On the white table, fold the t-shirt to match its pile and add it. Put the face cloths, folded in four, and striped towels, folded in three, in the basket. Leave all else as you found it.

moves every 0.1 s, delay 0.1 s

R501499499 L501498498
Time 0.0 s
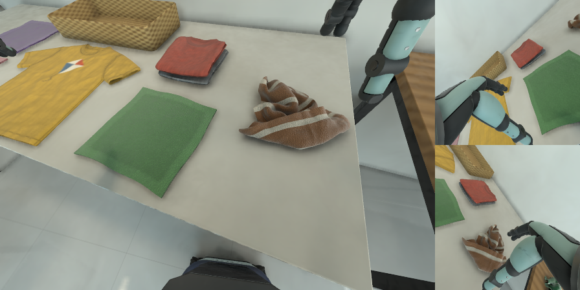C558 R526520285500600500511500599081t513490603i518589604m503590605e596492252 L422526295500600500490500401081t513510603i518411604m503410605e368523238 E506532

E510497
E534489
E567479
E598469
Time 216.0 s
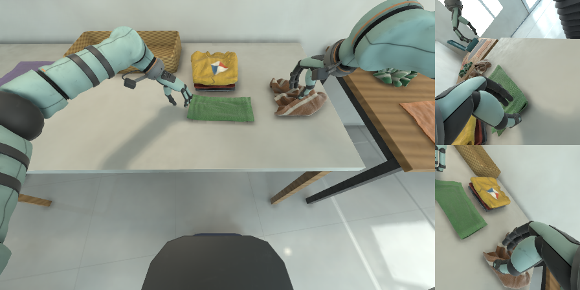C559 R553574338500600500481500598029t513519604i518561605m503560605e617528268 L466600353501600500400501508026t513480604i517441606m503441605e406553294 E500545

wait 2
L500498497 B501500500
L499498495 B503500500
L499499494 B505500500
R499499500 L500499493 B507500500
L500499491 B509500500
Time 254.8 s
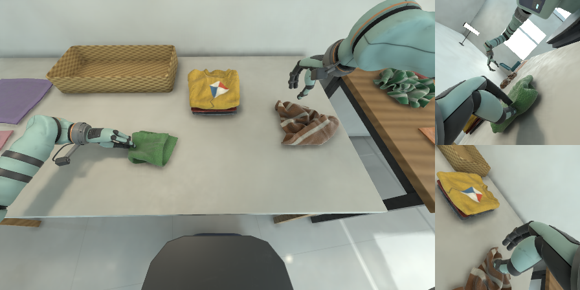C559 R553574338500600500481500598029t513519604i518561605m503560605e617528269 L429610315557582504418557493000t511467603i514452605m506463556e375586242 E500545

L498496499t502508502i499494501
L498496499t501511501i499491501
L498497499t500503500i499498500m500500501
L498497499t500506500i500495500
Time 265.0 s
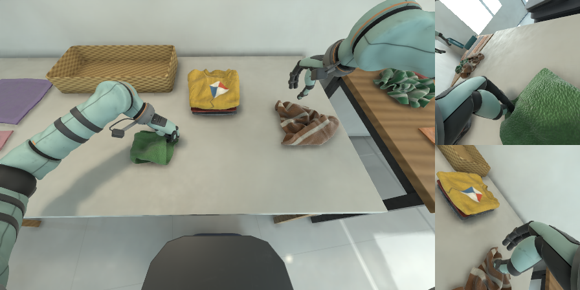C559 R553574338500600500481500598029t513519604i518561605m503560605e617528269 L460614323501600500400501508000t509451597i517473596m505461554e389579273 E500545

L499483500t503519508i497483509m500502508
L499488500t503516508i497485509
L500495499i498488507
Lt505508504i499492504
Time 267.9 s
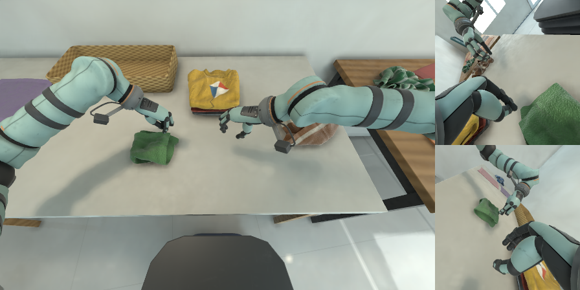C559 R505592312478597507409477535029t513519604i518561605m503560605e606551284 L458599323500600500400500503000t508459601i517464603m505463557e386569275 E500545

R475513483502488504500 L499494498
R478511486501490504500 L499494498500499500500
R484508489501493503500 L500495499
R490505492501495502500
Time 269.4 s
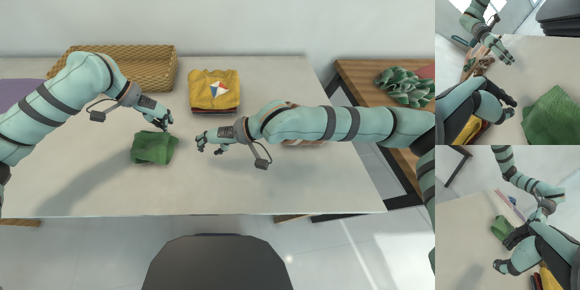C559 R493599305471595505406470516029t513519604i518561605m503560605e600558288 L458597323500600500400500503009t508476604i519443608m505464576e385568275 E500545

Lt503534499i501467496m499452531
Lt503519498i500481496m500463510
Lt502510498i499491497m500483500
hold
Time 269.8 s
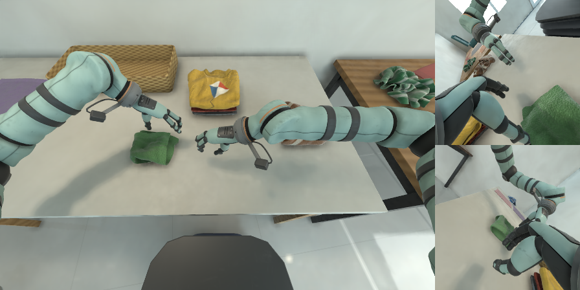C559 R493599305471595505406470516029t513519604i518561605m503560605e600558288 L458597323500600500400500503081t511508604i520412605m504415607e385568275 E500545

Lm500497499
Lt501501500i499500500
Lt501500500i499500500
hold
Li499500500
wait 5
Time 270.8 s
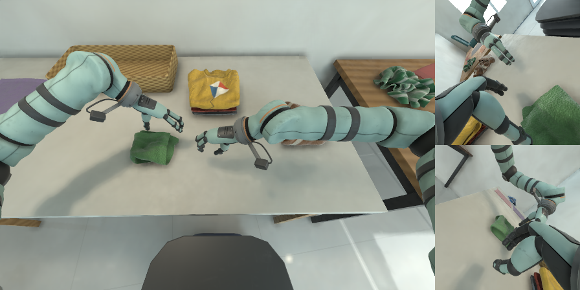C559 R493599305471595505406470516029t513519604i518561605m503560605e600558288 L458597323500600500400500503081t512511603i518411604m503411605e385568275 E500545

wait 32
R497498499501500499500 Lt500498501i500501501m500501500
R494498499501499498500 Lt500496501i500504501m500504500
R490498499501499496500 L501499499
R486498499501499495500 Lt500494501m500502500
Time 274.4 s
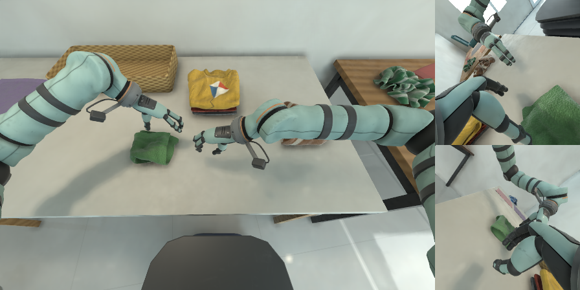C559 R490599305474596506405473515029t513519604i518561605m503560605e596557290 L458597323500600500400500503080t512508604i518416606m503414605e385568275 E500545

R483498498502499495500t500503500i500499500m500499500 L501499499i500501500m500504500
R481498498502498494500t500500501m500500501 L501500499500500499500t500494500i500500499m500505500
R481498499502498494500t500499500m500500501 L502501499i500499499m500505500
R481498499502498494500t500499500m500499500 L502501499t500495500i500500498m500505500
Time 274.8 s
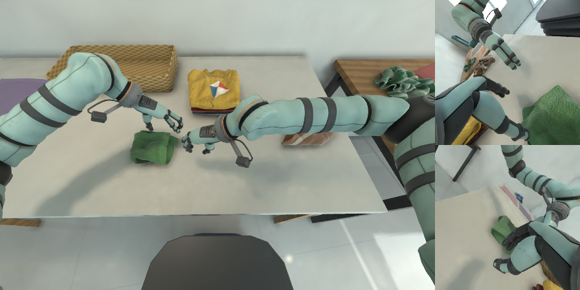C559 R482599305482598507402482512029t513519605i518560605m503560606e586555296 L459598323501600500400501503069t512501604i517421607m504419605e386569275 E500545

R482498498502498494500m500500499 L501501499t500495500i500504498m500505500
R482498498502499494500 L501502499t500494500i500498499m500505500
R482498499502499494500 L502502499t500494500i500490499m500505500
R482498499502498494500 L502502500t500494500m500505500
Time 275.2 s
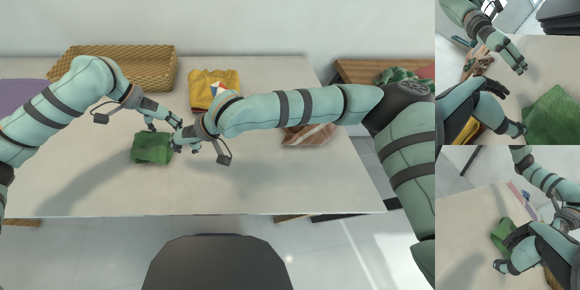C559 R474599305492599510401491509029t513519604i518560605m503560605e574551300 L459599323501600500400501503061t512495604i517418606m504425605e386570275 E500545

R482498499502498494500 L502502500t500495500m500505500
R483498499502498494500m500499500 L502502499t500495500m500505500
R482500498502499496500 L502503499t500495500m500505500
R481501498 L502503499t500496500m500505500
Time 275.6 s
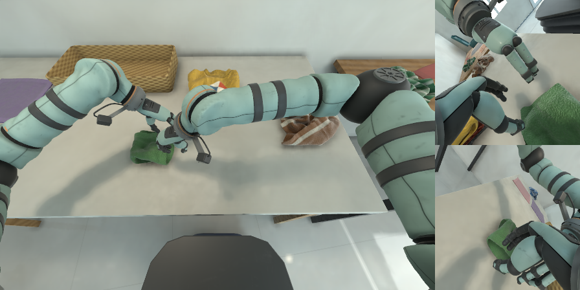C559 R467600305500599512400499507028t513519604i518560605m503560605e563548302 L460601323501600500400501503055t513489604i517413605m504431605e387571275 E500545

R481503499 L502504499t500497500m500505500
R482505500 L502505500t500497500m500505500
R484507499 L502506500t500497500m500505500
R488508499 L502507499m500504500
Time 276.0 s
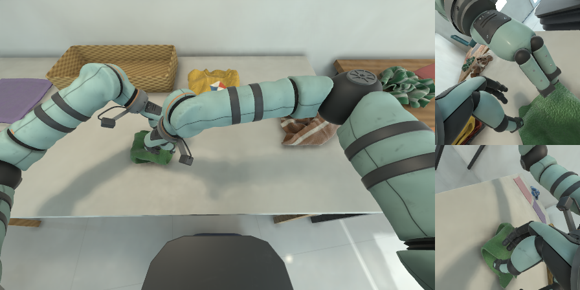C559 R458602305500599512400500507028t513519604i518560605m503559605e554550302 L460604323501600500400501502048t513485604i517413605m504437605e388573275 E500545

R493510499 L502508499t500497500
R498512499 L501510499
R500513499500500500500 L501511499i500504501m500502499
R500513499 L501510499t501488498i500512503m500505499
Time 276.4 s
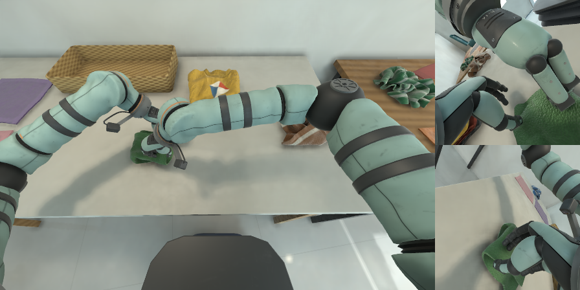C559 R456608305500599512400500506028t513519604i518560605m503559605e552554301 L460609323501600500400501503044t513483604i517414605m504440605e388576274 E500545

R500510499 L501508499t500499500i500505500m500499500
R501507499 L501505499i500507499
Rm500501501 L501502499i500506499m500497501
Ri500500501 Li500509499
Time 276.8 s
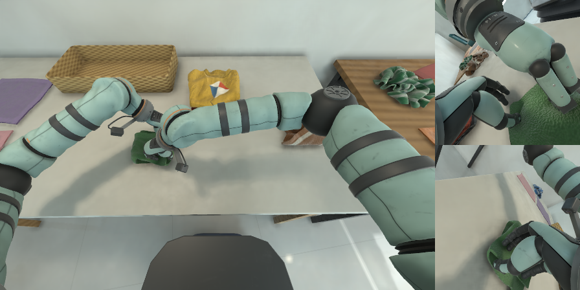C559 R456612305500599512400499507028t513519604i518560605m503559605e551557301 L461612323501600500400501503036t513480604i517423606m504440605e389577273 E500545

L500499499i500511500
Li500511500
Lt500494499i500503500m500504499
Lt500501501i500501500m500501500
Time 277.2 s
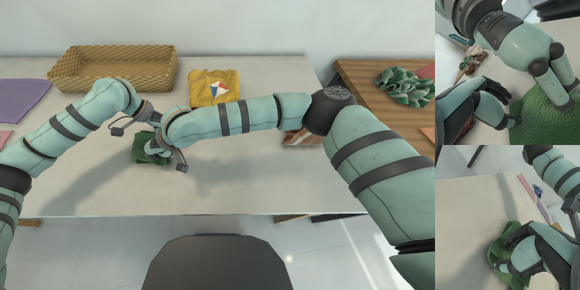C559 R456612305500599512400499507028t513519604i518560606m503559605e551557301 L460612323501600500400501503030t513480604i517436606m504439606e388577273 E500545

R501501499 L501499499t500501500i500503500m500501500
Rm500502501 L501500499t500504500i500505500m500498500
Lt500504500
L501500499
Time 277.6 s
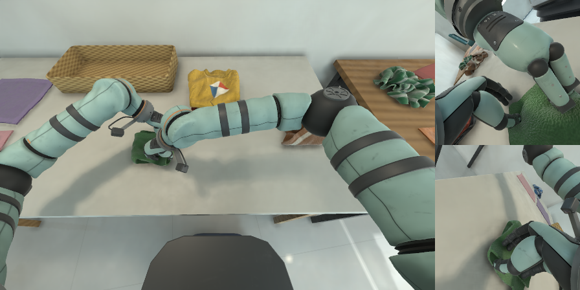C559 R456612306500599512400499507028t513519604i518560606m503559605e551557301 L460612323500600500400500503029t513481604i517440605m504439605e388578273 E500545

Lt500503501
Rt500502500i500498499m500499500 L500500499t500500501i500502500m500502500
R501501499t500505499i500495499 Lt501495499i500505499
Rt500502500i500497500m500498500 L500500500t500499500i500503500
R500500499t500503500i500498500m500499500 L500501500t501497500i500502500
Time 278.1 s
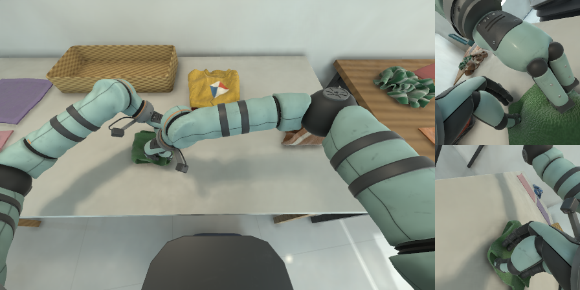C559 R456612306500599512400499507023t513522604i518557605m503558605e551557301 L460613323500600500400500502024t513479604i517443605m504441605e389578273 E500545

Rt501513497i500492498m500496499 L500500499t501488497i500507498m500504499
R501501499t502523492i500486495m500492498 Lt500499500i500502500m500501500
Rt502522492i500486495m500492498 Lt501491498i500507498m500504499
Rt501509496i500494498 Lt499506502i500496501m500500501
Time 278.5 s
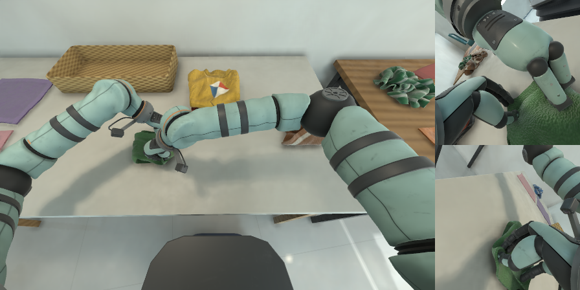C559 R455612305500599512400499507002t514535601i518548603m503552603e551557301 L460613323500600500400500502015t513473603i517448604m504443605e389578273 E500545

R502500499t500503499i499497500m500498500 L501500499t499507502
Rt500500501i499499501m500500501 Lt499509502
R501500499t500498502i500500501
R501501500t500498501m500500501 L500501500t500507501
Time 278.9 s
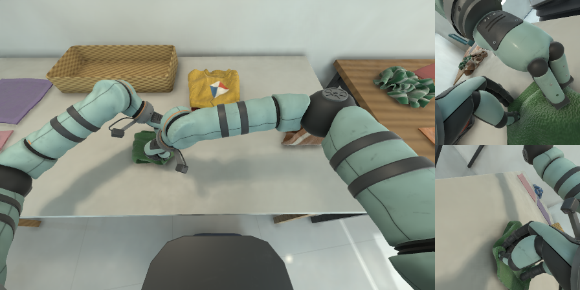C559 R455613305500599512400499507004t513533603i518549604m503551604e551558301 L460613323500600500400500503021t513477605i517444605m504443606e388578273 E500545

Rt500497501 L500501500
Ri500501501
Rt500497501 Lt500501500i500501500m500502499
R501501500t500497501i500502501m500501501 Lt500493498i500504499m500503499
R500501500t499495501i500504500m500502501 Lt501485496i500509498m500505498
Rt499495501i500506501m500504502 L500501500t502478493i500513496m500507498
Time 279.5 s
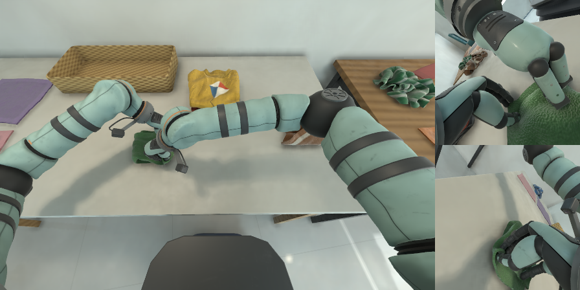C559 R455613306500599512400499506008t513529604i518548604m503551604e551558301 L460613323500600500400500503017t513475604i517446605m504445605e388578273 E500545

Rt500496501 Lt502483494
Ri500506501m500505502 Lt499512503i500493502m500497501
R501500499t500501500i500504501m500503502 L500499499t499514505i500493503m500497502
Rt500501500i500504501m500503502 L500500499t499516505
